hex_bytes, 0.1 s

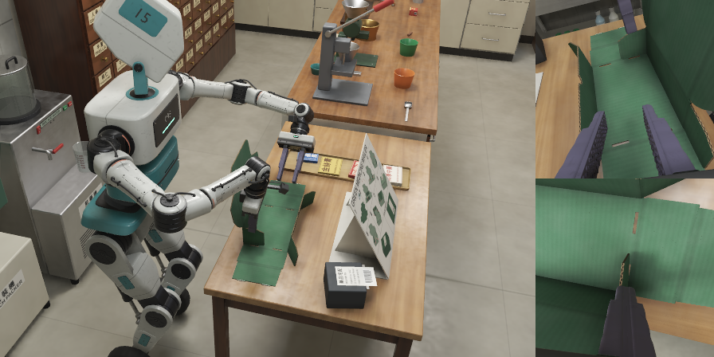R -24 1148 1356, -5 99 16, -23 14 -96, 0. L 92 1117 1591, -24 59 -77, -94 5 33, 44. Base. Camera 2033, 1 58 82, 100 -2 0

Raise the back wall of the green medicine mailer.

800800800800800800FF77918D775582688E7C7AF0800800800
